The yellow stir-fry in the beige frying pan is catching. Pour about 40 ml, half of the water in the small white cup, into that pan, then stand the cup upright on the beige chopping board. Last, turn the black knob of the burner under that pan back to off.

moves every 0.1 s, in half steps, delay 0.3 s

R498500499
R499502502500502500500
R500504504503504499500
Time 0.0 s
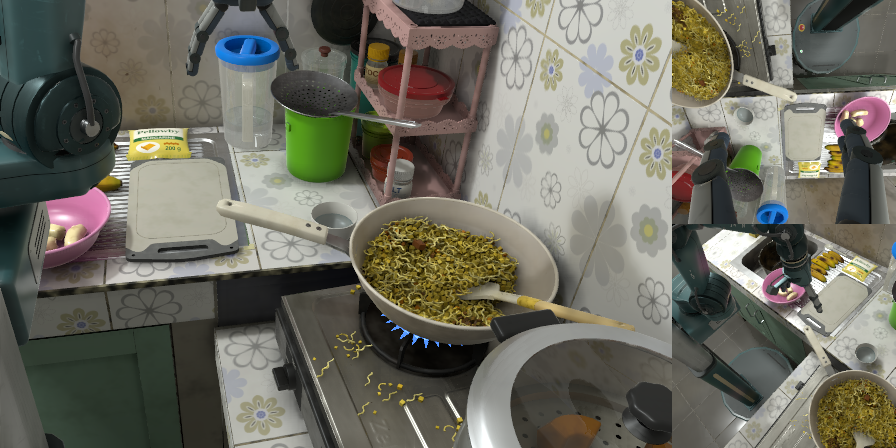C536 R477578439500600500403500477106t500437622i510562623m490562623e442513394

R503512508505508498500
R507520514506512496500
R511530520509518495500
R515540526513524495500
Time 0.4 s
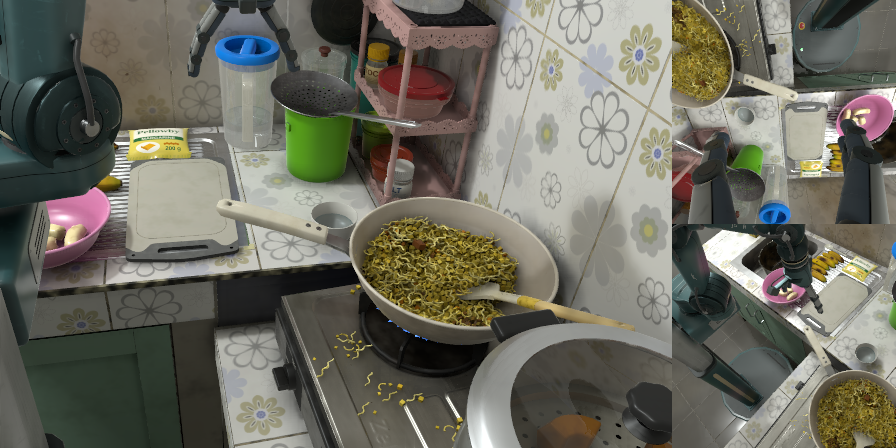C536 R478579440500600501402500479106t500437622i510562623m490562623e442513394

R518544529515528495500
R520546530516530493500
R520548530516532493500
R518548529516532493500
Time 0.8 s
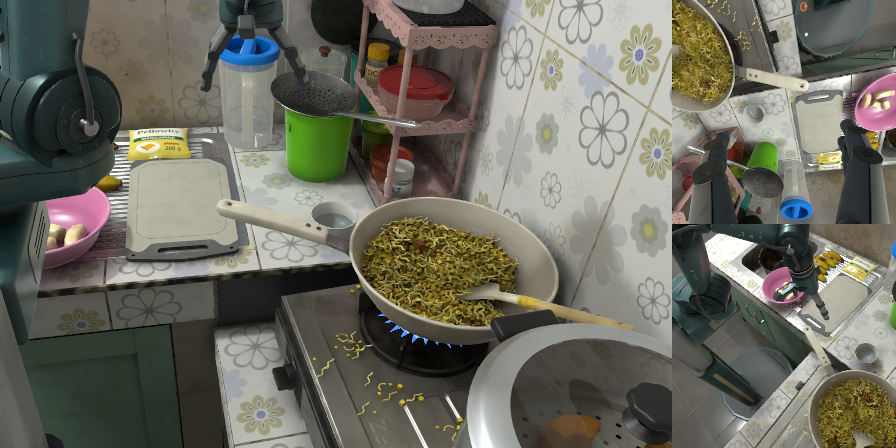C536 R481586445504600508400505495106t500437622i510562623m490562623e444513396

R518548531516530492500
R519548532516530492500
R519546532516530493500
R519546532516530493500
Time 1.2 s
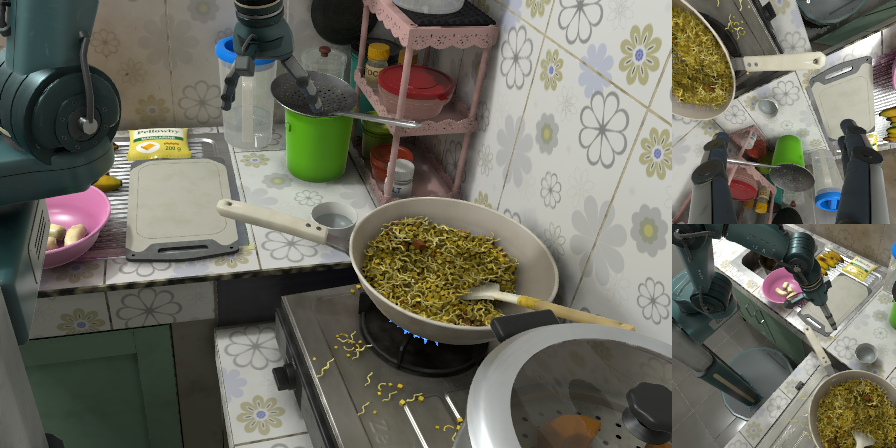C536 R486597452512598518402509520106t500437622i510562623m490562623e447514401

R520548530516530493500
R519548532514530493500
R518544529514528493500
R515540526514526493500
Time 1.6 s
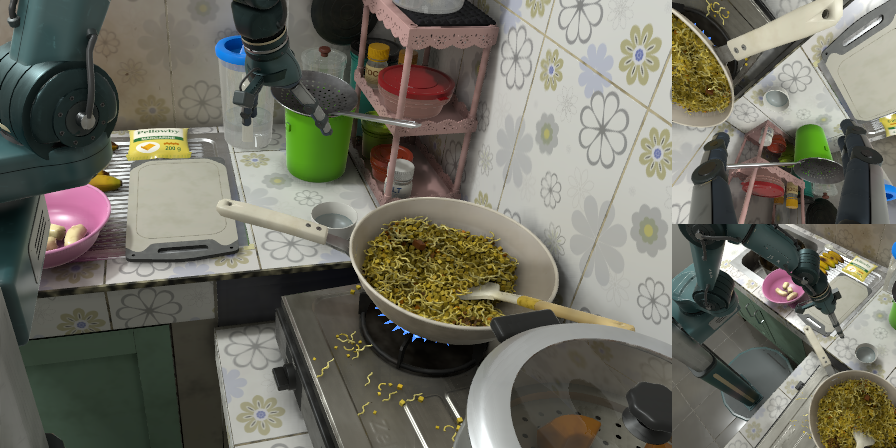C536 R491608459522594525410510543106t500437622i510562623m490562623e450517409

R514536525513524495500
R512534524511522494500
R513530521511522494500
R511530520511522494500
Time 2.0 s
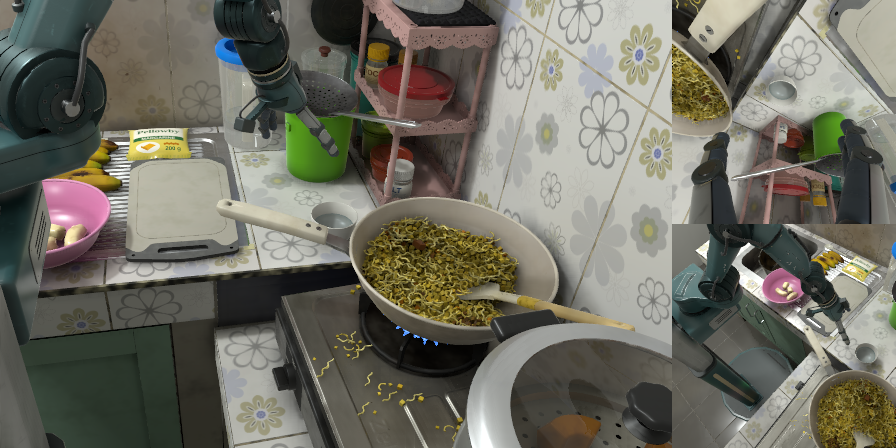C536 R496618466532590529422508562106t500437622i510562623m490562623e453522421

R517534522511524494500
R519538521511526494500
R518534518511524494500
R514526514509520495500
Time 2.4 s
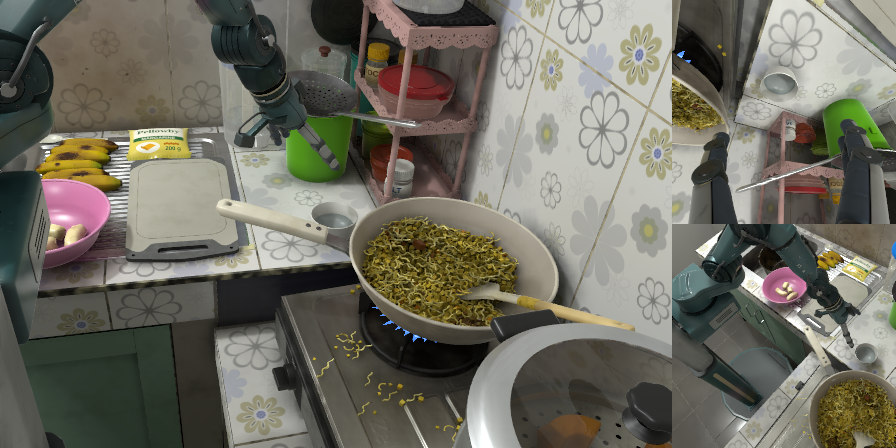C536 R499626472540586531433505574106t500437622i510562623m490562623e449530432

R508516506506514496500
R506508502505508498500
R504504500
hold
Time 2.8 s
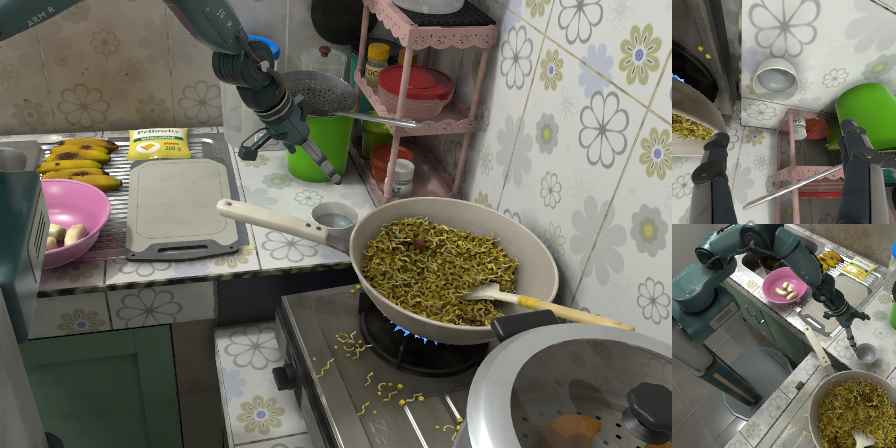C536 R502634476548583530446501584106t500437622i510562623m490562623e442544437

hold
hold
hold
hold
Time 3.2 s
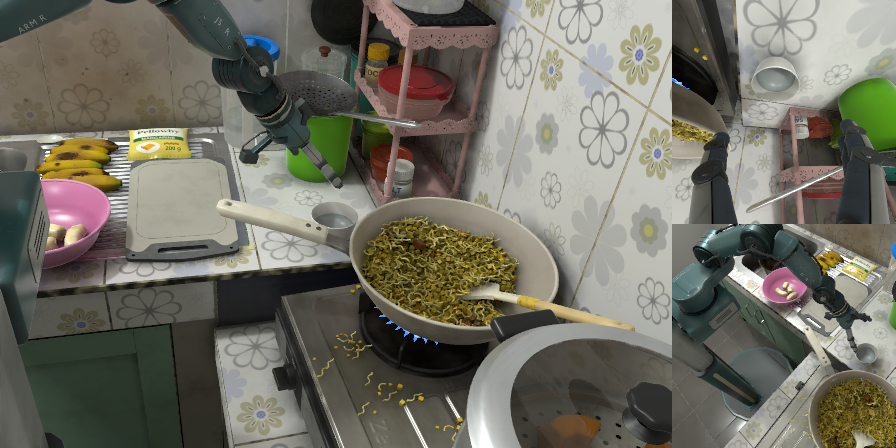C536 R503634476549582530448500585106t500437622i510562623m490562623e440548437

hold
R502496496
hold
R499498497
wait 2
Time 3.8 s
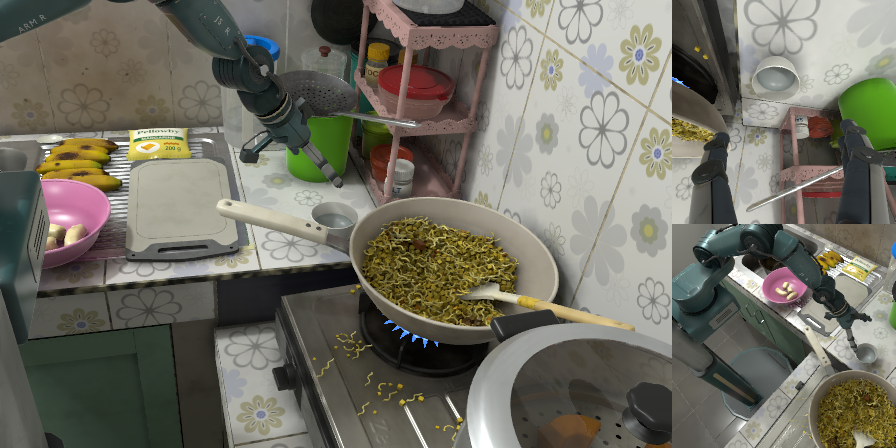C536 R503634476549582530448500585106t500437622i510562623m490562623e441548437

R501504498
R501516498e500518500
R499532497e498534499
R499544497e498546499
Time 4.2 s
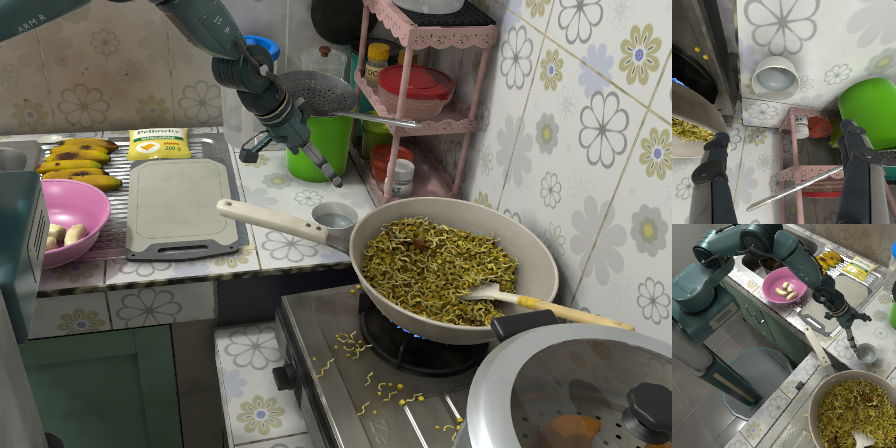C536 R503634476549582530448500585106t500437622i510562623m490562623e440548436

R501550498e500552500
R501550498e500550500
R499544497e498544499
R499536497e498538499
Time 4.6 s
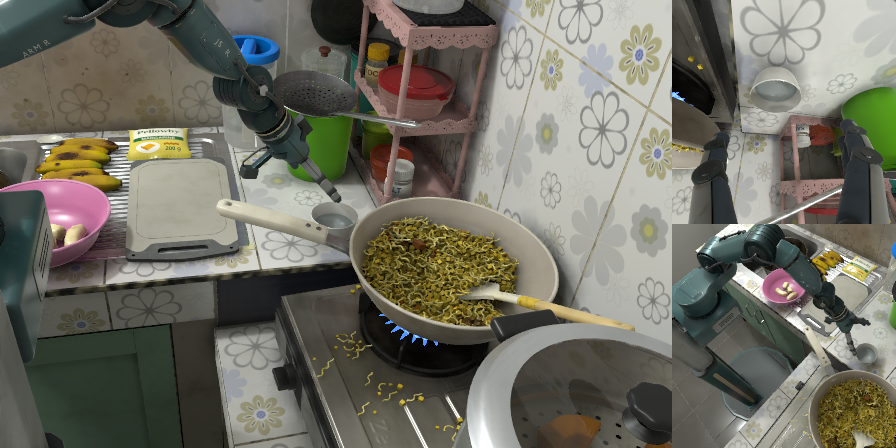C536 R503643476549582530448500585106t500437622i510562623m490562623e440555436

R498524499e500528500
hold
R501500498
hold
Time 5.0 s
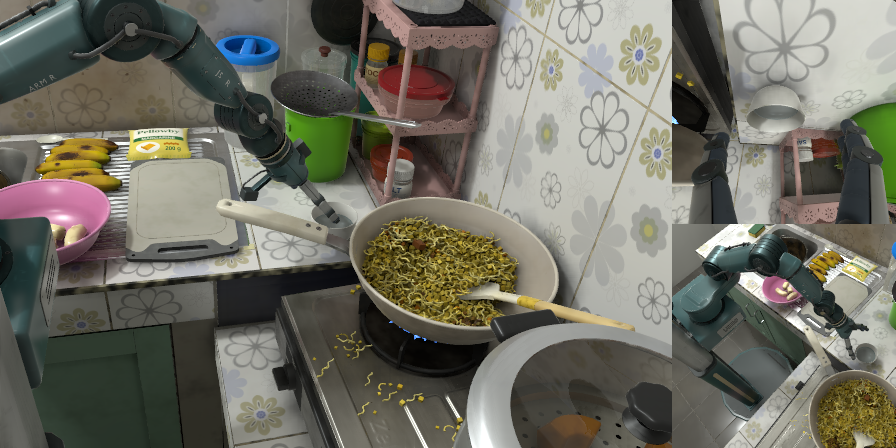C536 R503652476549582530448500585106t500437622i510562623m490562623e440565436

hold
R499500497
R501502498t500505500i500495500m500495500
R507508494
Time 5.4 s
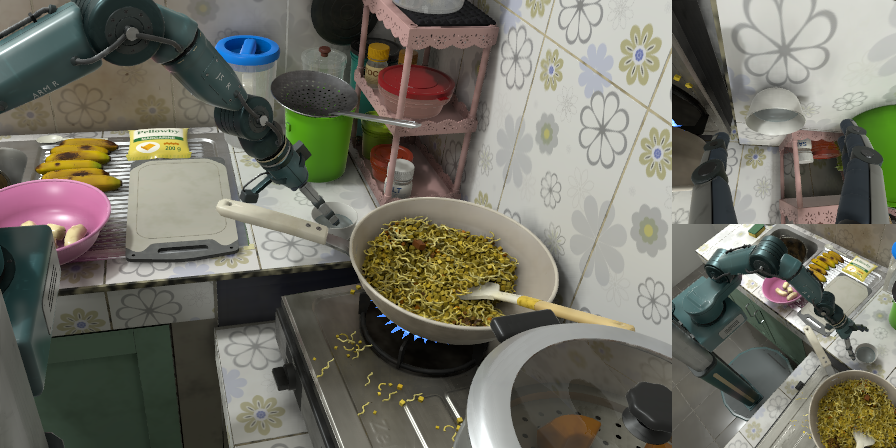C536 R503653476549582530448500585106t500437622i510562623m490562623e441566436

R516516492t500504500i500496500m500496500
R524530495t500504500i500496500m500496500
R530540500i500496500m500496500
R528542505t500503500i500496500m500496500
R524538510t500503499i500496499m500496499
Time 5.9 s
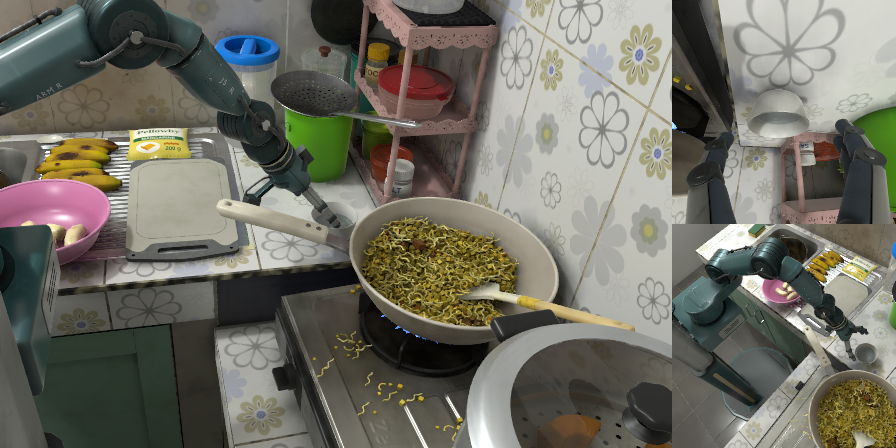C536 R505655475549582530448500585101t500441623i510557624m490557624e443568437

R516528509i500497500m500497500
R509516504t500503500i500496500m500496500
R504506502t500503500i500495500m500495500
Rt500504500
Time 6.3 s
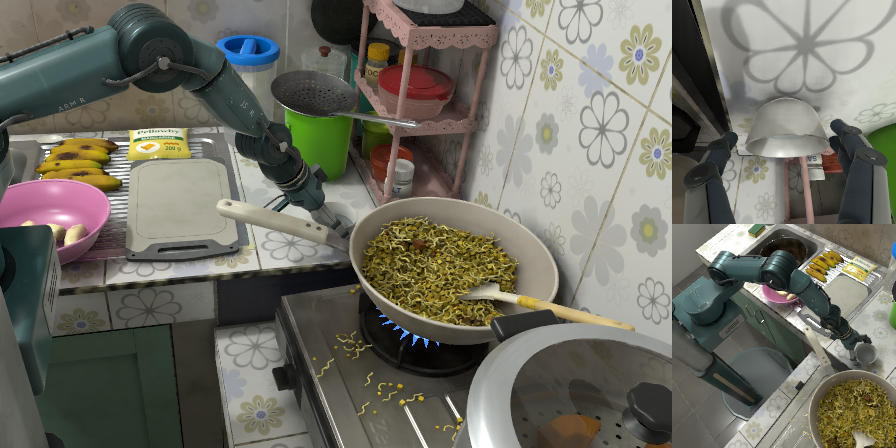C536 R511664477549582530448500585092t500446623i510552624m490552624e449576439

Rt500504500i500496500m500496500
Rt500503500i500495500m500495500
Rt500503500
Rt500504500i500495500m500495500
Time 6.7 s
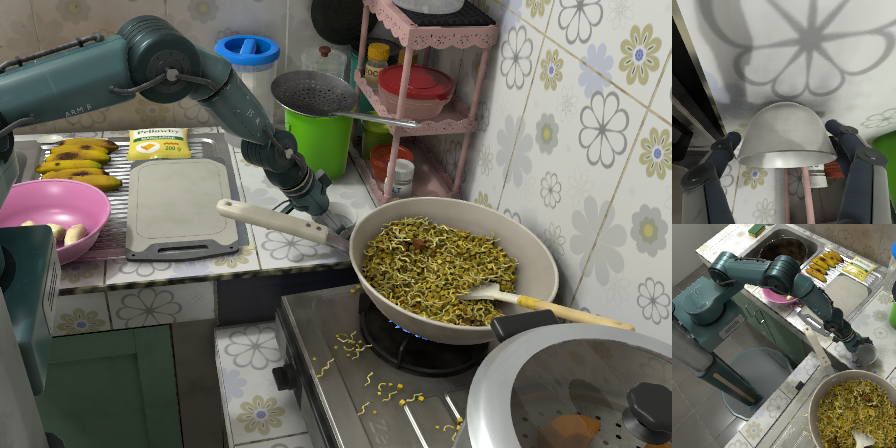C536 R512666478549582530448500585083t500450622i510547623m490547623e450579439

Rt500504500i500495500m500495500
Rt500504500i500495500m500495500
Rt500502500i500495500m500495500
Rt500504500i500497500m500497500
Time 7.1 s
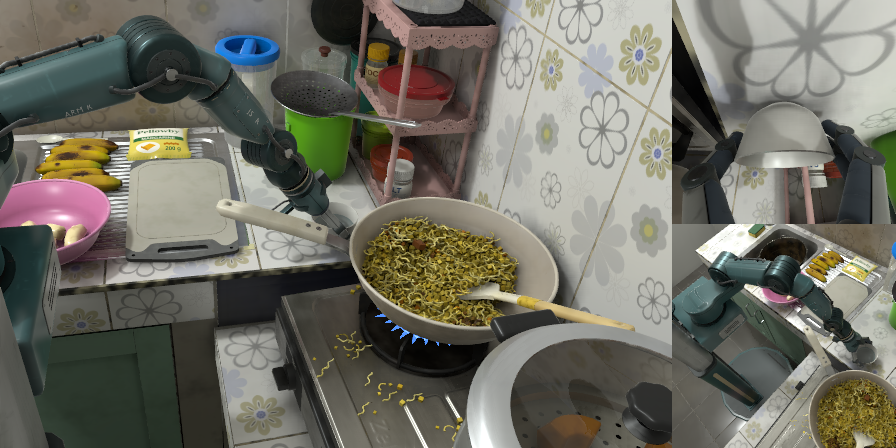C536 R512666478549582530448500585074t500454622i510542623m490542623e450579439

Rt500511501i500493500m500493500
R499498497t500518499i500488499m500488499
R499496497i500487499m500487499
R499490497t500518499i500484499m500484499
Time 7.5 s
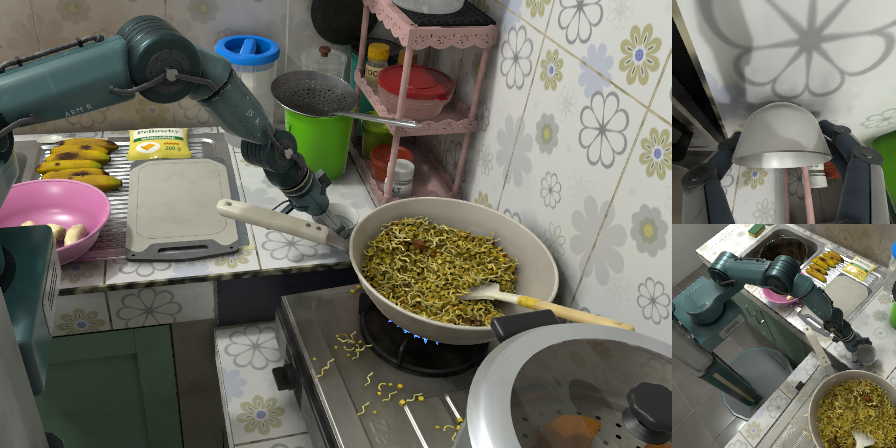C536 R512666478549582530448500585070t500455622i510540623m490540623e450579439

R499482497
R499470497
R499456497
R499438493500502500500
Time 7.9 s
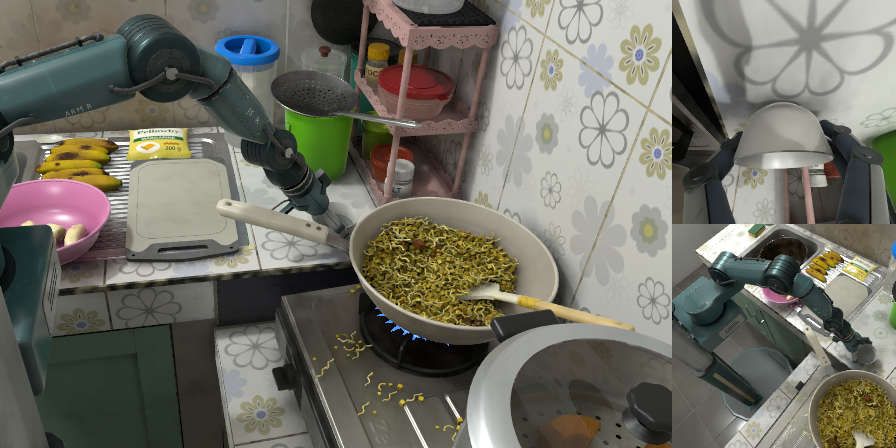C536 R512666478549582530448500585068t500458622i510540623m490540623e450578439

R495426487500504500500
R492418482500506500500
R491412475500510500500
R492412466500514500500
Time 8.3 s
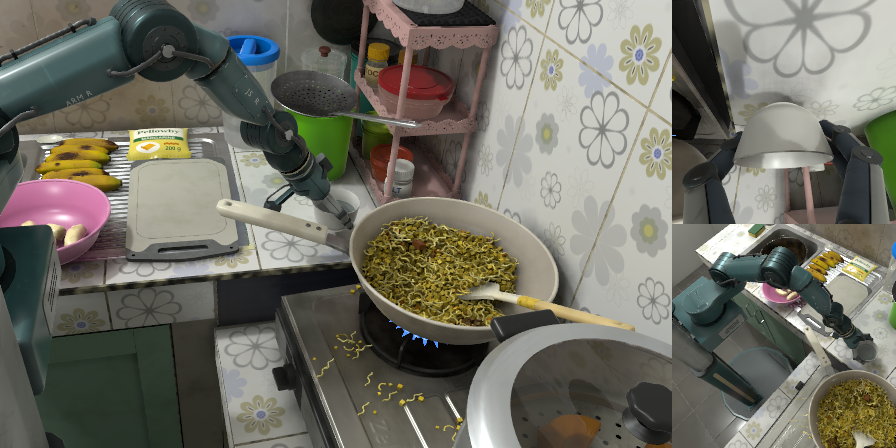C536 R512656477549582530449500586067t500457622i510539623m490539623e449570438

R493418460500516500500
R502430453500520500500
R512444444500526500500
R522462436500530500500
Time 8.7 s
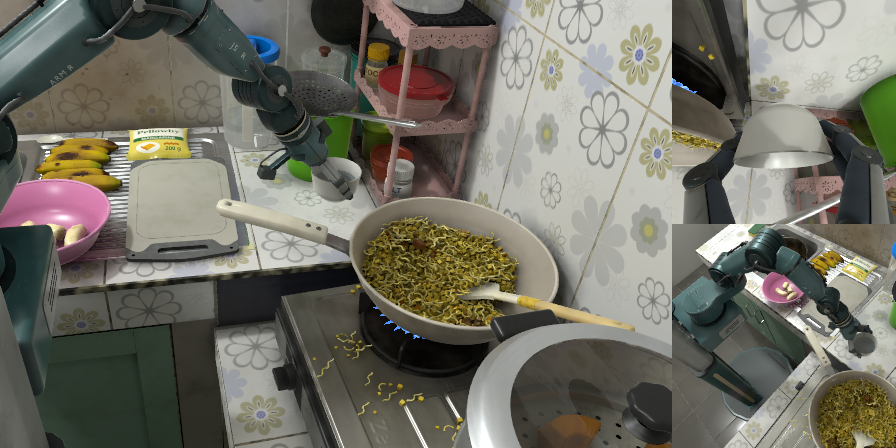C536 R511638472552582526455500589067t500457622i510539623m490539623e443556434

R531474430500532500500
R535486430500534500500
R537496431500534500500
R536504435500536500500
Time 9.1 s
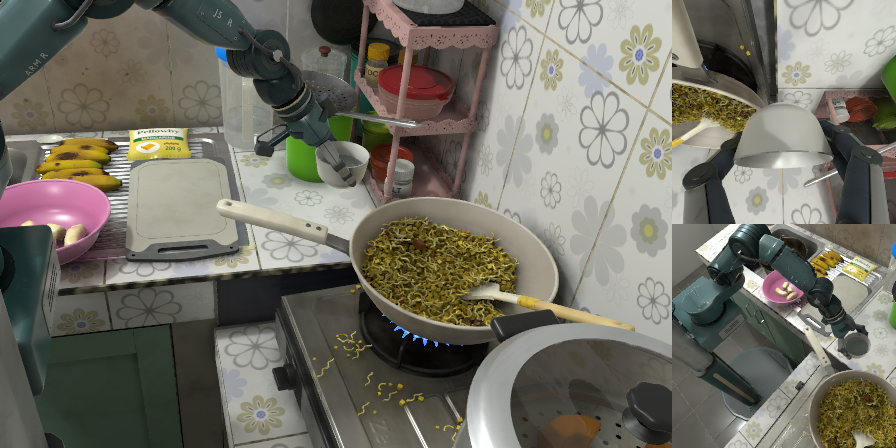C536 R513626460555582516472500596067t500457622i510539623m490539623e438550428

R534510438500536500500
R530514443500534500500
R525518450500530500500
R520518461500526500500
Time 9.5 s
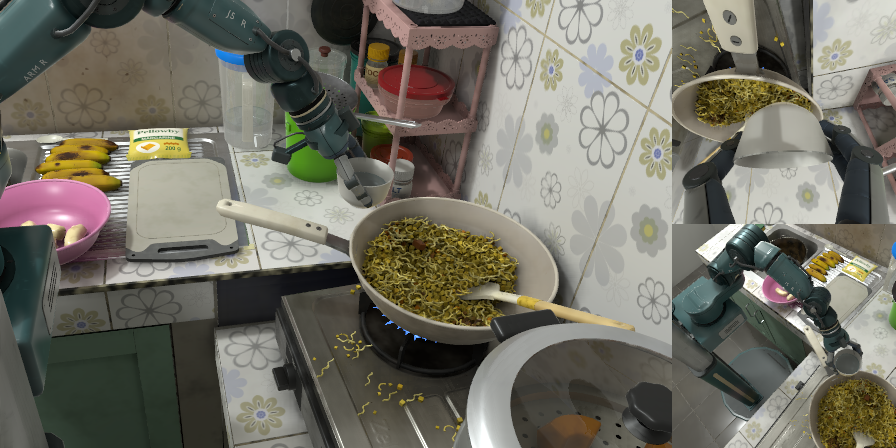C536 R521625445557582501499500600067t500457622i510539623m490539623e441552425

R515514469500520500500
R508508480498512499500
R505502487498508499500
hold
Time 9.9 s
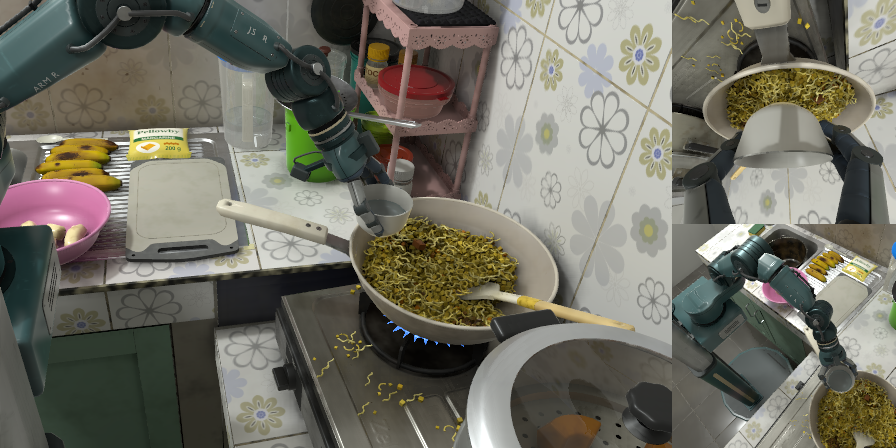C536 R527628434556582488522500597067t500457622i510539623m490539623e446557424

hold
hold
hold
hold
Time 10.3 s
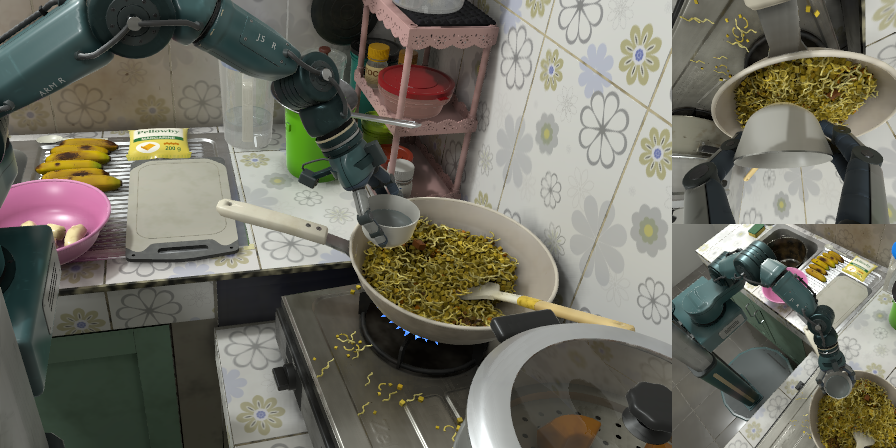C536 R529630431555582483529500596067t500457622i510539623m490539623e448558424

R496500498
hold
hold
R499498497502500501500
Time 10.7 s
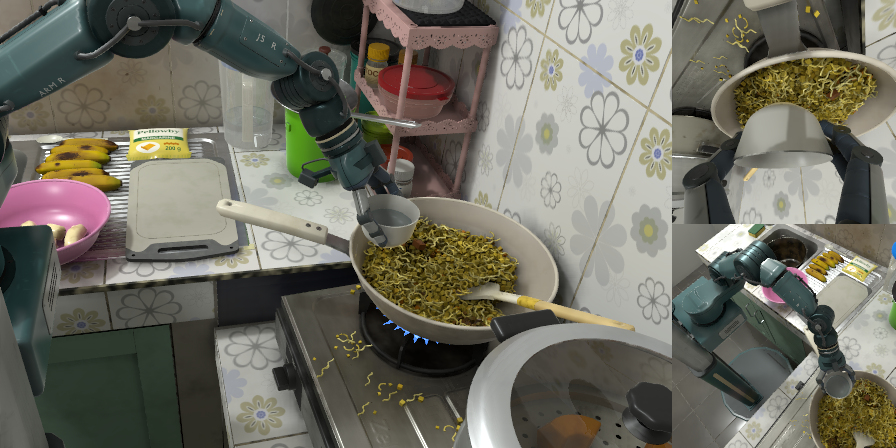C536 R529630431555582483529500596067t500457622i510539623m490539623e448558424

R499496497503500508500
R501492498505500515500
R501492498506500522500
R499492497508500527500
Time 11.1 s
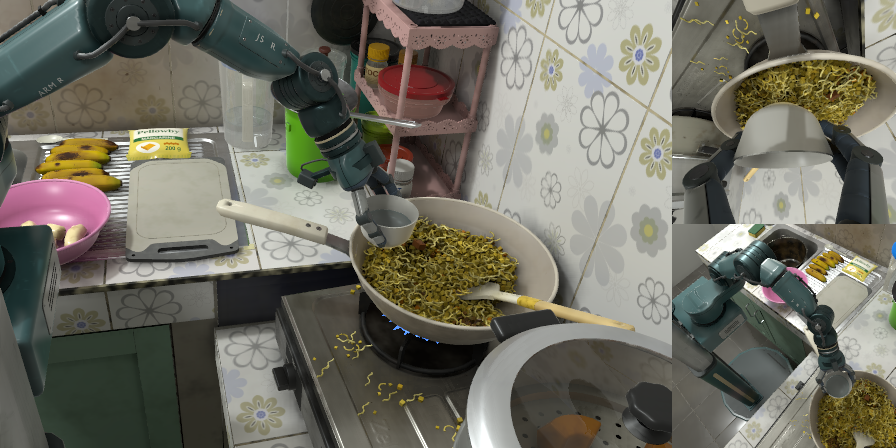C536 R528630431555582483529500596067t500457622i510539623m490539623e448558424

R499494497510500532500
R499496497512500535500
R501500498512500535500
R501502498510500534500
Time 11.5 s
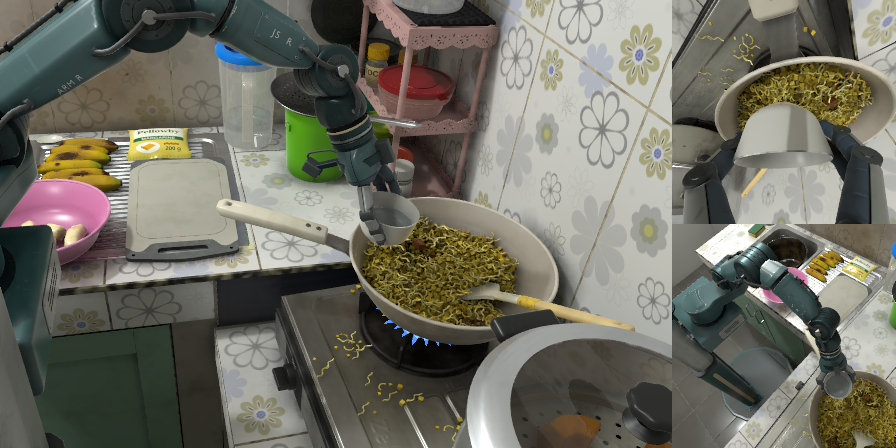C536 R528629431541590487529500596067t500457622i510539623m490539623e454556423

R501502498510500532500
R502500496511500531500
R503496497510500528500
R503492497507500525500
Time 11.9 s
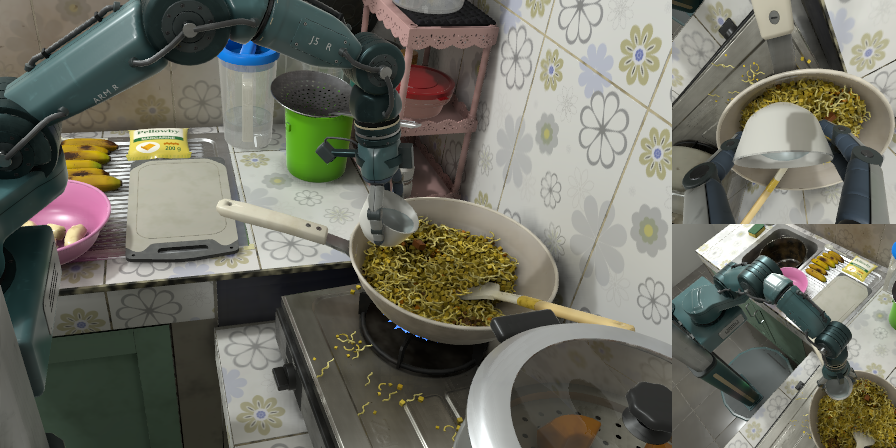C536 R528629431515599495529501596067t500457622i510539623m490539623e465558420

R502492496507500520500
R501494498506500518500
R501494498505500515500
R501494498504500512500
